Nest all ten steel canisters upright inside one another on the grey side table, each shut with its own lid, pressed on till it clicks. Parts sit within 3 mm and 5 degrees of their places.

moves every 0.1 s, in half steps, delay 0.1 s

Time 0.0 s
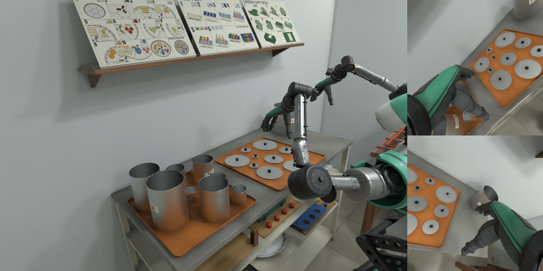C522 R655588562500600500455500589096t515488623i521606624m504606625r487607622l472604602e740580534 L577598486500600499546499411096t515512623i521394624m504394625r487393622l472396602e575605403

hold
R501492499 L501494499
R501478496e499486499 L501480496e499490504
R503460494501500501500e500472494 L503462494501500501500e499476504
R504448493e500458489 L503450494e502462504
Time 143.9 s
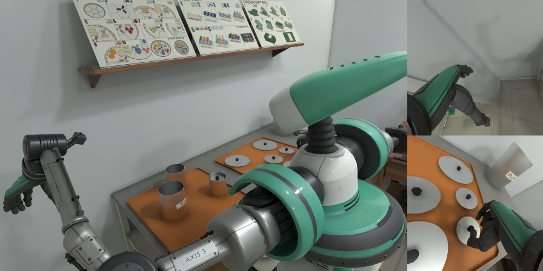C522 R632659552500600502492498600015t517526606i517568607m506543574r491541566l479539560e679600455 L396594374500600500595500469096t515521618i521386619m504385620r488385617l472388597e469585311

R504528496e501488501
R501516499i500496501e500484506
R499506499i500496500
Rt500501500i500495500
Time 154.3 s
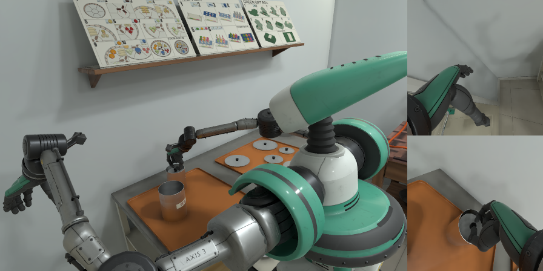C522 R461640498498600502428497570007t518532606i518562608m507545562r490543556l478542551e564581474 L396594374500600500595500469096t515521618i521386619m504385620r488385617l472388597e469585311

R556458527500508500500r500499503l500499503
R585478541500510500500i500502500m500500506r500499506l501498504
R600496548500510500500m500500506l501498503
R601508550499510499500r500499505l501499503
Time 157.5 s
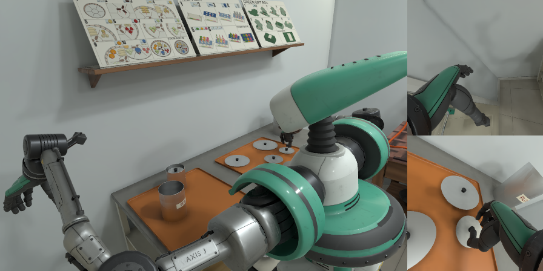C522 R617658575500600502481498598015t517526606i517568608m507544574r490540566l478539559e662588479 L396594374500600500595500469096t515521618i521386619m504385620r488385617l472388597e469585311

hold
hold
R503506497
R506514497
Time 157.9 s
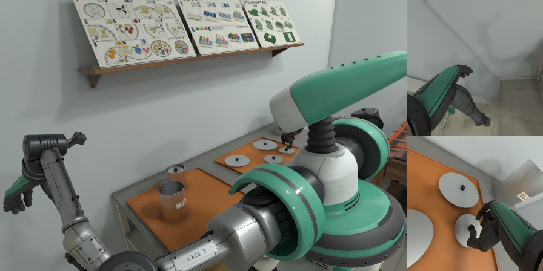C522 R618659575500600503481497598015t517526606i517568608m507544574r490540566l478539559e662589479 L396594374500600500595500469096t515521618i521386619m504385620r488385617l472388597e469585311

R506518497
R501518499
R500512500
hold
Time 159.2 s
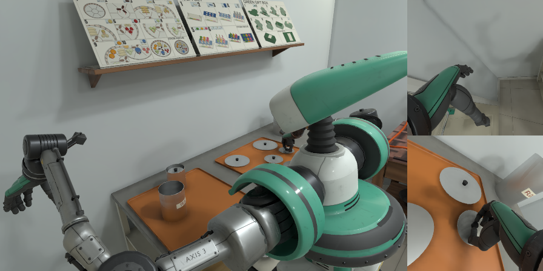C522 R619665575500600503481497598007t517531606i518561608m507544574r490540566l478539559e661589479 L396594374500600500595500469096t515521618i521386619m504385620r488385617l472388597e469585311

R500500500t501502499i501497498m500500499r500500499l500501499
Rt501505497i501495496m500500497r500500497l501500497
Rt501508497i501493496l501501497
R499494499t500506497i501494497m500500497r500500497
R491470495500498500500t500507497i501493497m500500497r500500497l501501498
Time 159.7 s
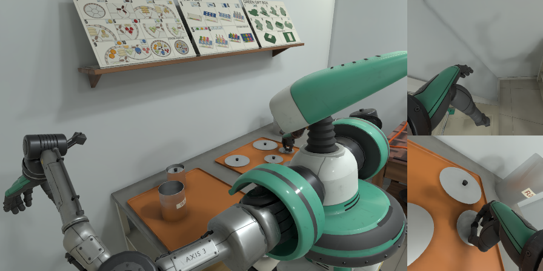C522 R619665575500600503481497598005t518532606i518559607m507544571r490540563l479539557e661589479 L396594374500600500595500469096t515521618i521386619m504385620r488385617l472388597e469585311

R478444488500496500500m500500497l500500498
R448440474500492500500i501492497m500500497r500500497l500500498
R421452462500490500500m500500497l500500498
R405466456500490500500m500500497r500501497l500501498
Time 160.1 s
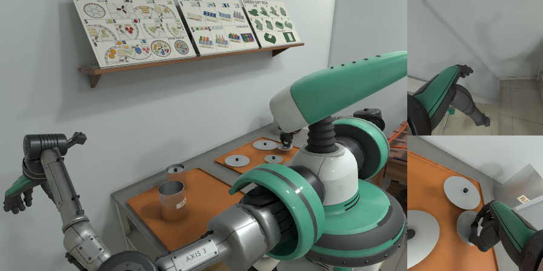C522 R613656572500600503478497598004t518533606i518560608m507544568r490540560l479540555e663588478 L396594374500600500595500469096t515521618i521386619m504385620r488385617l472388597e469585311

R402476453499488501500
R400482452499488501500m500500497r500501498l500501498
R400484452500490500500
R400484452500490500500
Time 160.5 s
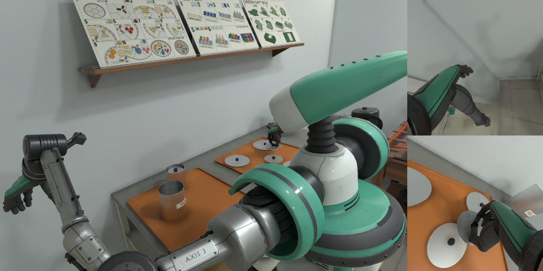C522 R592650562499600503470497595004t518533606i518560608m507544565r490541558l478541552e660588480 L396594374500600500595500469096t515521618i521386619m504385620r488385617l472388597e469585311

R400484452500488500500m500501499r500501499l500501499e461486527
R400484452497488500500e460482526
R400482452499488501500e453484527
R403484451500490500500
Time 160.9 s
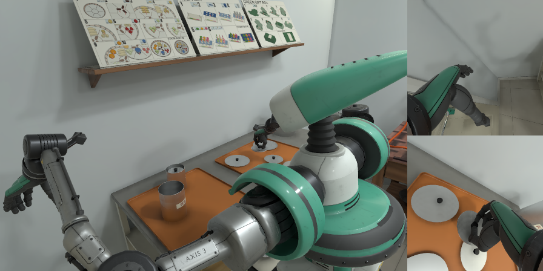C522 R570646552499600503462497593004t518533606i518560608m507545563r490542556l478542551e652585485 L396594374500600500595500469096t515521618i521386619m504385620r488385617l472388597e469585311

R402482453500490500500
R402484450500490500500
R402484450500488500500
R400484452499488501500
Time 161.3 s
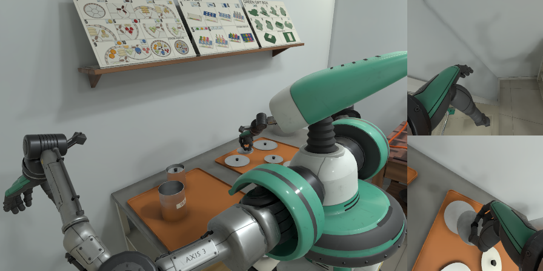C522 R548643541499600503456497590004t518533606i518560608m507545562r490542556l478542551e640582491 L396594374500600500595500469096t515521618i521386619m504385620r488385617l472388597e469585311

R400482452499490501500e426482516
R400482452500490500500e421480512
R402482453500490500500e417484508
R403484451500488500500
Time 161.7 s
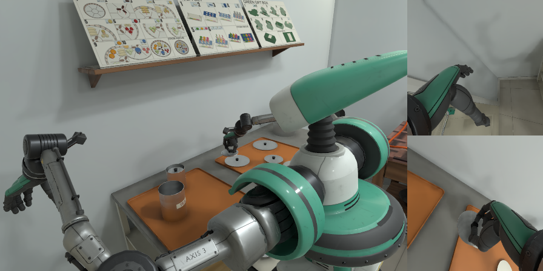C522 R526639531499600502448497586004t518533606i518560608m507545562r490542556l478542551e623579494 L396594375500600500595500469096t515521618i521386619m504385620r488385617l472388597e469585311

R400482452501488501500
R402484450501490501500
R402484450500490500500
R403484451500490500500
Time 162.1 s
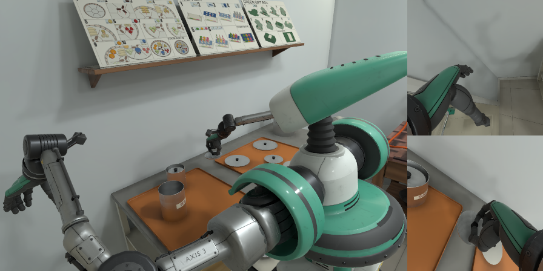C522 R504636520499600502441497581004t518533606i518560608m507545562r490542556l478542551e605577494 L396594375500600500595500469096t515521618i521386619m504385620r488385617l472388597e469585311

R402482453500488503500
R402482453500488503500
R402484450501490501500
R402488450501490501500
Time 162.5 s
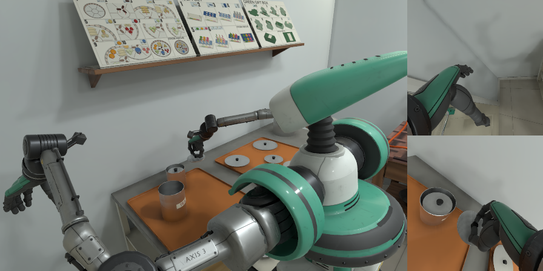C522 R483633510498600502435498576004t518533606i518560608m507545562r490542556l478542551e585577488 L396594374500600500595500469096t515521618i521386619m504385620r488385617l472388597e469585311

R405494453500490500500
R426510465500492500500
R452524478501494501500t500505498i502491495r500501499
R480520492
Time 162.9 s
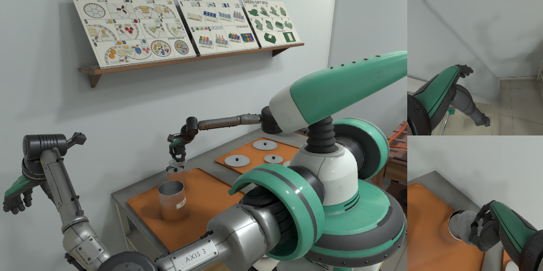C522 R463632500499600501429499571004t518533606i518560608m507545562r490542556l478542551e566580476 L395594374500600500595500469096t515521618i521386619m504385620r488385617l472388597e469585311

R497506500
R501500501
hold
R500500500t501508496i502490495m500500501r499500500
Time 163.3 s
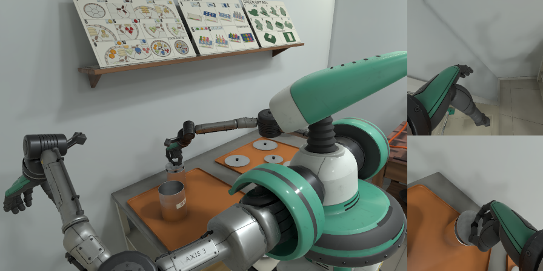C522 R460635499498600502429498570004t518533606i519559608m507545562r490543556l478542551e564582474 L396594375500600500595500469096t515521618i521386619m504385620r488385617l472388597e469585311

R501506501t502514493i503485491r500500501l501500501
R500514503t502517491i503483489
R501520501t502518490i503482489
R500522500r500500499
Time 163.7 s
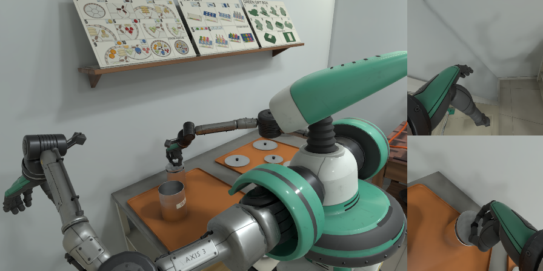C522 R460636499498600502429497570004t518533606i518558608m507545563r490543556l478542551e564582474 L395594374500600500595500469096t515521618i521386619m504385620r488385617l472388597e469585311

R501520501m500500499l500500499
R500518500
R500526500
R500530500
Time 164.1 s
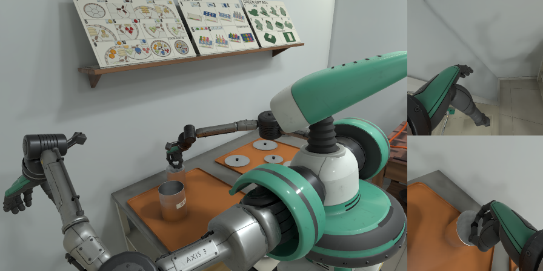C522 R460639499498600502429497570004t518533606i519559608m507545563r490543556l478542551e564584474 L396594374500600500595500469096t515521618i521386619m504385620r488385617l472388597e469585311

R500530500
hold
hold
R499512501
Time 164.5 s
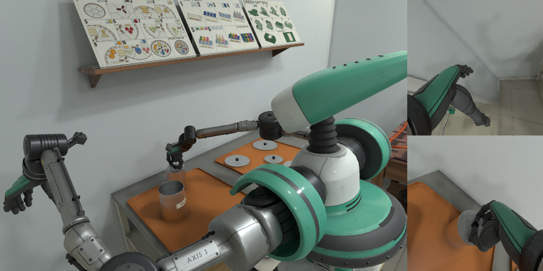C522 R460640499497600503429496570004t518533605i519559607m507545562r490543556l478542551e564584474 L396594374500600500595500469096t515521618i521386619m504385620r488385617l472388597e469585311

R499498501
R499494501
R501492501
R503488500
